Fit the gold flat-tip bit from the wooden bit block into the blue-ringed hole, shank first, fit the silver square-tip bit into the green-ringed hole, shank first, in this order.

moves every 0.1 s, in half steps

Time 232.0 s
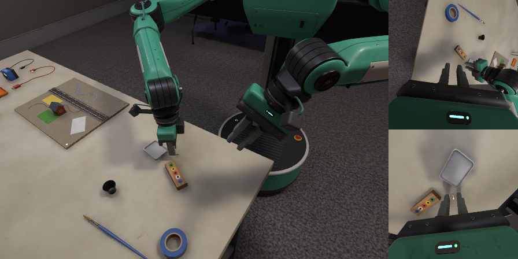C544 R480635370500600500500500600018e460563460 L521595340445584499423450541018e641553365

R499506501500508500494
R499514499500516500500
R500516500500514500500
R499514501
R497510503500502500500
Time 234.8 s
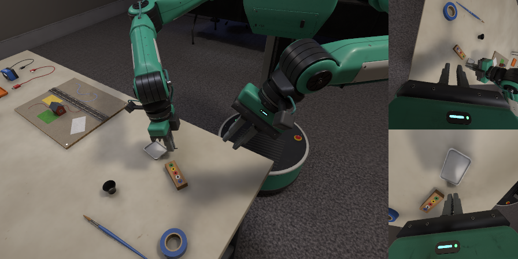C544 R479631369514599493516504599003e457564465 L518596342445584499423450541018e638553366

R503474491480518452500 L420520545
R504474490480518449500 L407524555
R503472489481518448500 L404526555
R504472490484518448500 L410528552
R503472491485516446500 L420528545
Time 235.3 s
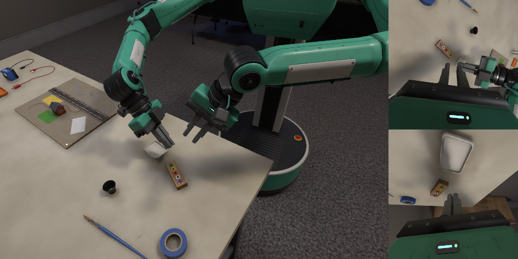C544 R480623366553580472536509593003e454574475 L493603355446584499423451541018e616556370

R503470491487514448500 L437528536501500501500
R503472494490512453500 L459528524
R506478494493508465500 L480524514
R504484496494506475500 L492514509
L499506504
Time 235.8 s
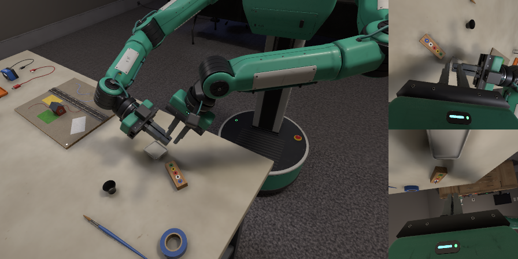C544 R480617364576551460547500588003e455583478 L482610361445584500423450540018e605560375

hold
R504496501500500500500
hold
L503498500
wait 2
R504498501
hold
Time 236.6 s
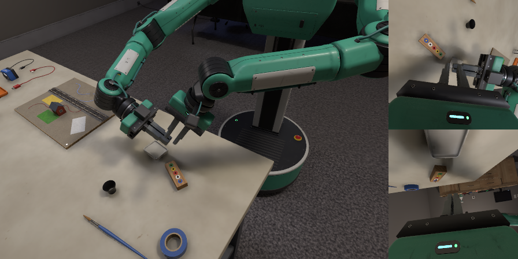C544 R480617364576550459547500588003e455583478 L482610361445584500423450540018e604560375

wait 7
L504496501
hold
hold
hold
L500500503500500500494
L497504506
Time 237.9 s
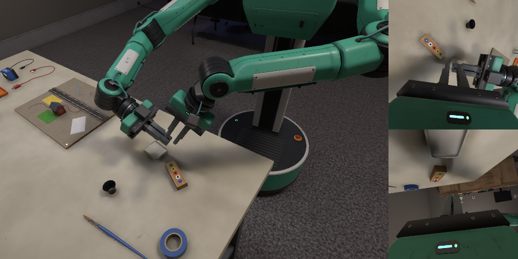C544 R480617364576550459547500588003e455583478 L482610361445584500423450540017e604560375

L496506507
L497508506
L500506503
L501504501
L501502501
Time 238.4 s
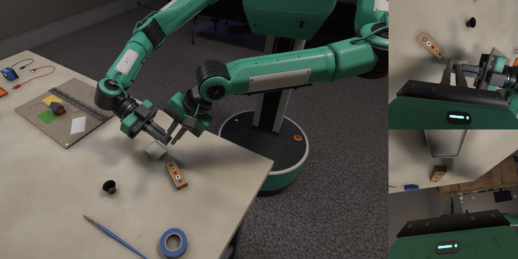C544 R480617364576550459547500588003e455583478 L480613362445584500423450540012e603561376

L501500501
hold
hold
L503496503499500501496
hold
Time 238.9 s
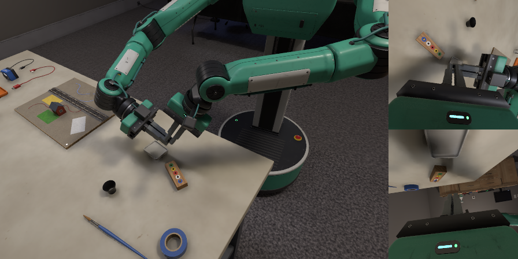C544 R480617364576550459547500588003e455583478 L480613362445584500424450541006e603561376

L503498500500500500497
hold
hold
hold
R504496501500500500515
hold
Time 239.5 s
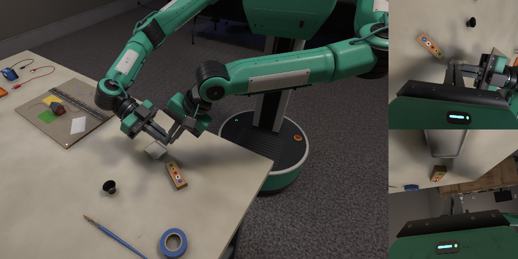C544 R480617364576550459547500588015e455583478 L480613362445584500424450541003e603561376

hold
hold
R496494504 L504496501
R487488510 L507492499499502499500
R473480519 L506494494493504493500
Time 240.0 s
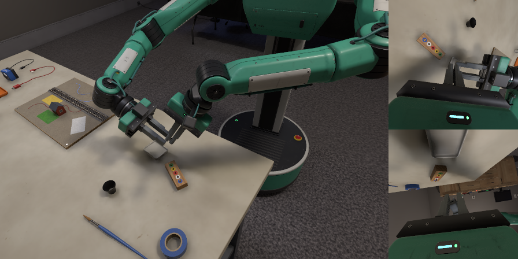C544 R478616365576550459547500588018e455583479 L481612361446584499423451542003e603561376

R455474529 L503502491487508485500
R435470537 L498514490480514475500
R420468545 L494528486473520465500
R414468548 L491536483471522461500
R413472549 L493540485474522463500
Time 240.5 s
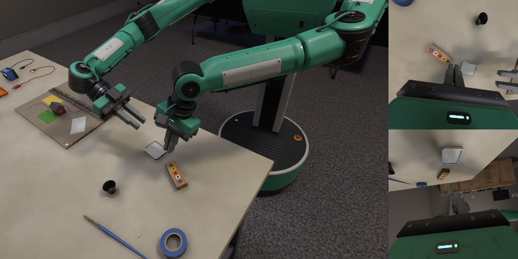C544 R457608376576550459547500588018e450578485 L479620357471595488423484561003e588557385

R427476543 L496540487478518471500
R448482533 L500542492487512479500
R472488517 L504536496493506487500
R489494509 L506530500
L504516501
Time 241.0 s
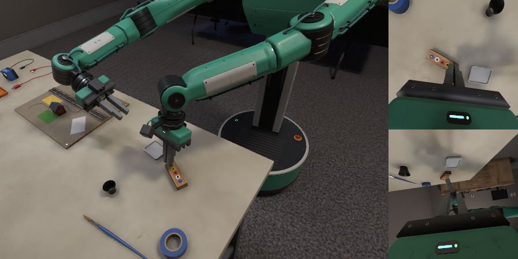C544 R446605382576550459547500588018e448575487 L478629355483597481427500568003e574560398

hold
hold
hold
hold
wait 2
L509496503
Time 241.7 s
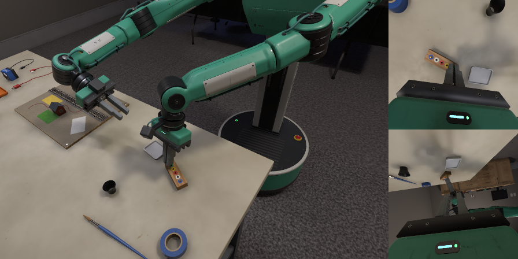C544 R447605382576550459547500588018e447575488 L477630355483597481427500568003e574561398

hold
hold
L506498503
hold
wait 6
L503496503
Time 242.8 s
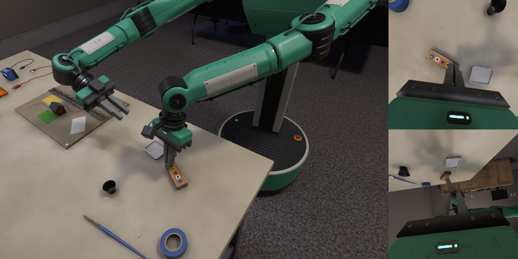C544 R447605382576550459547500588018e448575487 L478630355483597481427500568003e575561397

hold
hold
hold
L506498503
hold
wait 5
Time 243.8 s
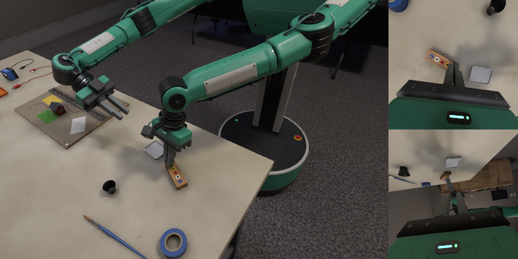C544 R447605382576550459547500588018e448575487 L478630355483597481427500568003e575561397

L504500501
L504502501
hold
L506500503
L504500501
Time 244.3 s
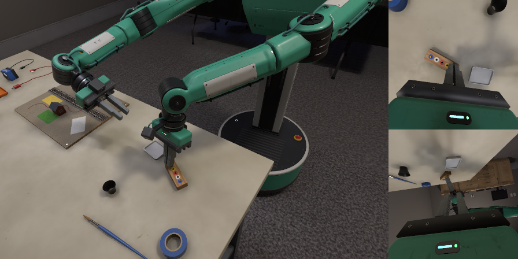C544 R447605382576550459547500588018e448575487 L478631355483597481427500568003e574561398

hold
hold
L506500503
hold
L506502503
hold
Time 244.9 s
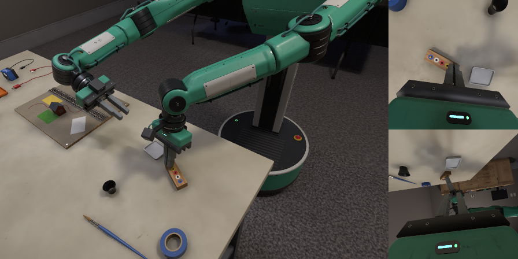C544 R447605382576550459547500588018e448575487 L478632355483597481427500568003e574562399

L506500503
hold
hold
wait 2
L504500501
L504502501
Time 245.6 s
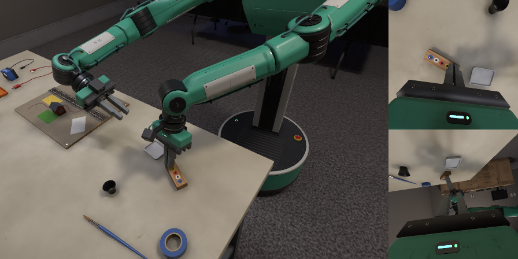C544 R447605382576550459547500588018e448575487 L478632355483597481427500568003e573562399

L506502503
L506502503
hold
hold
hold
hold
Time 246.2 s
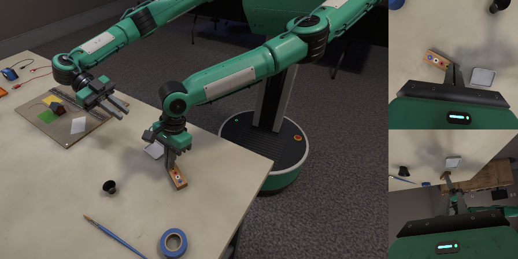C544 R447605382576550459547500588018e448575487 L478633355483597481427500568003e573563399

L506498503500500500510
L506498503500500500509
hold
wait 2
L506490503
L507480504
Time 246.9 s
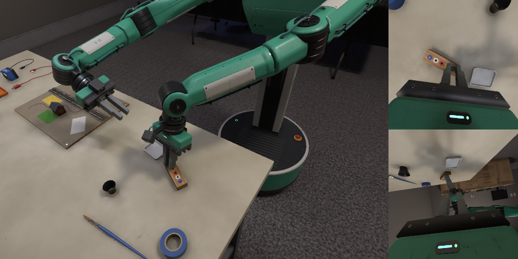C544 R447605382576550459547500588018e448575487 L478633355483597481427500568012e573562399

L510458507
L514438511499500501538
L517420517
L520414520501500501500
L516426518
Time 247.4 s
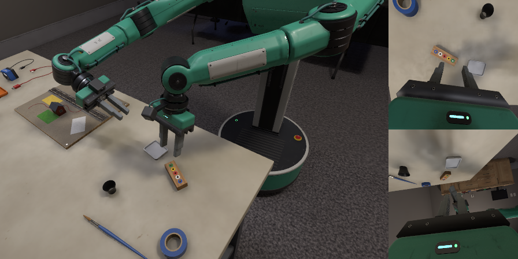C544 R447605382576550459547500588018e448575487 L481617358482596480427500568050e582552389

L513446513
L507472507
L504488504
hold
hold
hold
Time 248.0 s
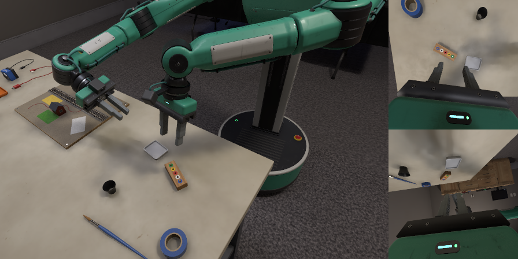C544 R447605382576550459547500588018e448575487 L482609360482597481427500568050e584548387

hold
L503500500
hold
hold
hold
hold
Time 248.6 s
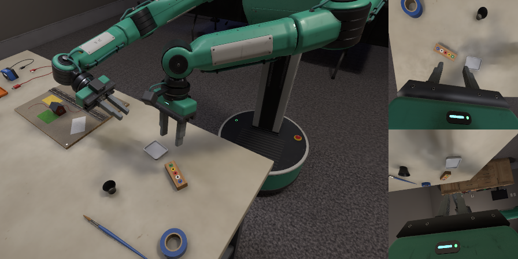C544 R447605382576550459547500588018e448575487 L482610360482597481427500568050e584548387

hold
hold
hold
hold
hold
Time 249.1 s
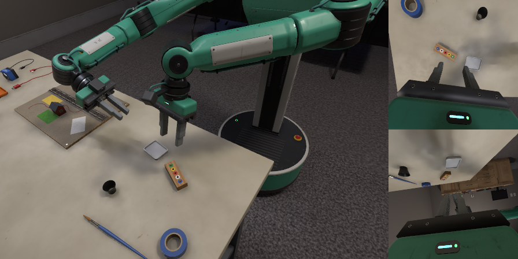C544 R447605382576550459547500588018e448575487 L482610360482597481427500568050e584548387

done
